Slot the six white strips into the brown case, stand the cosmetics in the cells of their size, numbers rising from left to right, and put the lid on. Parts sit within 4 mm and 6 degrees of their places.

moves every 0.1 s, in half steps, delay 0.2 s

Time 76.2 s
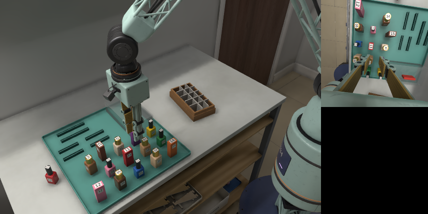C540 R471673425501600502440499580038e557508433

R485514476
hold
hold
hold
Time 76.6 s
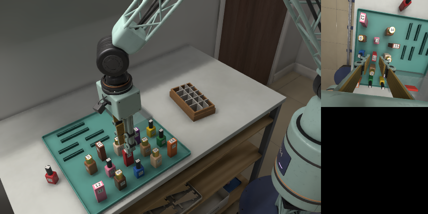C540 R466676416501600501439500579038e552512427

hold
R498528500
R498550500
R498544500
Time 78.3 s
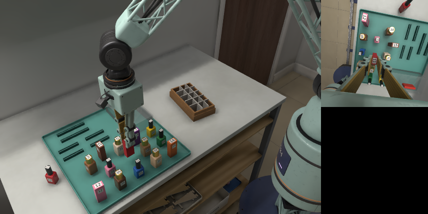C540 R468669418499600500435500576019e556509429

R597474586501454496500
R602492590501450494500
R604502590503450495500
R602502591505450497500
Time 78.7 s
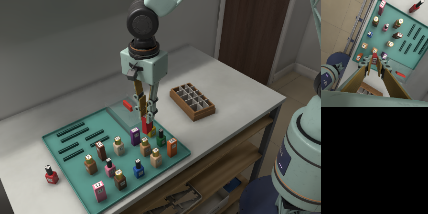C540 R486658434498600499415499552019e575497437

R604500590505450497500
R604502590503450495500
R604502590505450495500
R604502592505450495500
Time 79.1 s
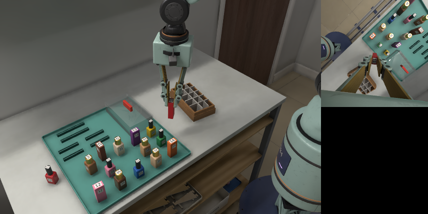C540 R509658454497600498401498516019e591490446

R604504592505448495500
R602508590505450495500
R592510579505456495500
R579514568507462496500
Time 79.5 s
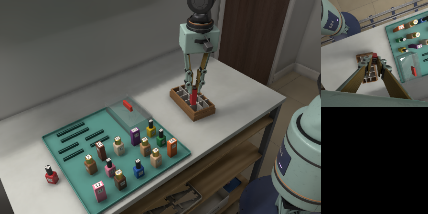C540 R531658475498600497403497477019e606485453

R555518548508474494500
R532518528505484495500
R516512512
R505506503503498497500
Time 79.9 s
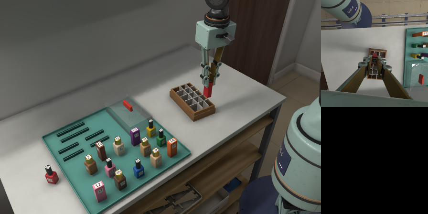C540 R546661487498600499411498455019e613484457

hold
hold
R502518499
R503536497
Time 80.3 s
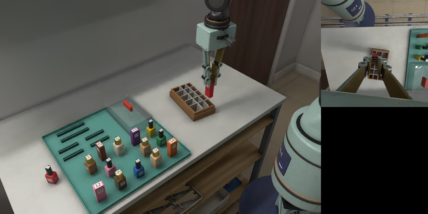C540 R547662488500600500412500453019e612484458

R502540499
R502528499
R502518499
R500510500
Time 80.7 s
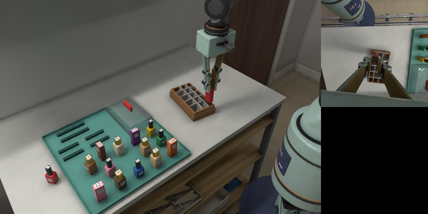C540 R547669488500600500412500453019e607486460

R498506501
R496506501
R496508501
R496510501
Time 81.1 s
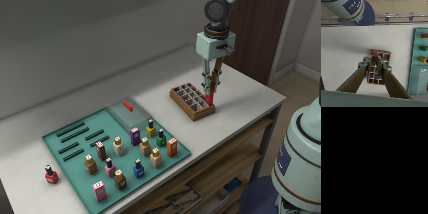C540 R547672488500600500412500453019e604487461

R498518501
R502528500
R502538499
R502540499
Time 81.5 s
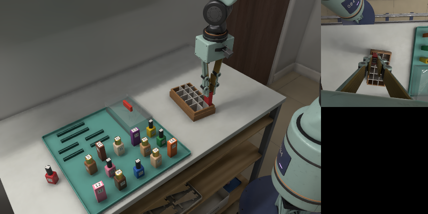C540 R546675488500600500412500453019e601488463

R502534500
R502522500
R500510500
hold
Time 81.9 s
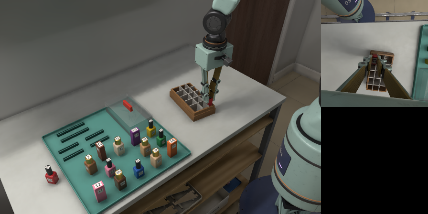C540 R547683488500600500412500453019e593491466

hold
R500504500500500500510
R500504500500500500508
hold
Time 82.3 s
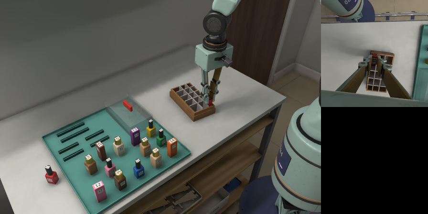C540 R547683488500600500412500453019e592492467

hold
R500500500
hold
R500484500
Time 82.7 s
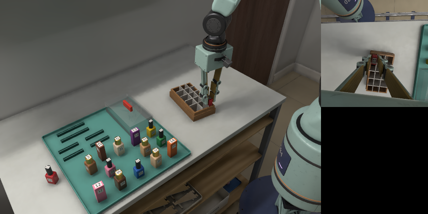C540 R547684488500600500412500453027e591492467

R500458500
R494444492500504500500
R482450481500508500500
R462470460500516500511
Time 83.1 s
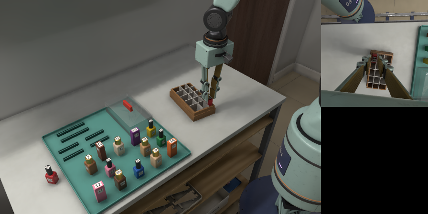C540 R547678488500600500412500453027e596490465

R436486432498526500500
R416498413498534500500
R411502405498536500500
R410502403498538501500
